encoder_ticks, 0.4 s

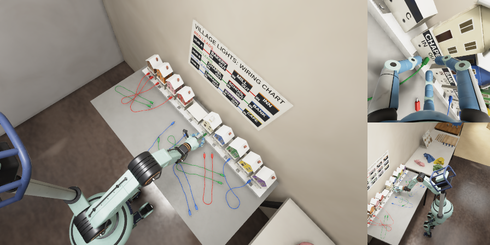R joints 1 45 105 -3 -40 61, 687 -2 88, 89 2 -46, 26 -86 45, 32, tips 0 -25 146, 20 12 146, -21 13 147. Torso joints 285. Base. Camera 322 -143 1247, 27 23 -93, 74 -67 5
2059,2562,3245,2008,1590,2746,32,0,-25,146,20,12,146,-21,13,147,285,0,0,2048

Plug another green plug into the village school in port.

2079,2476,3407,1799,1532,2810,33,0,-24,147,21,13,146,-22,12,147,285,0,0,2048
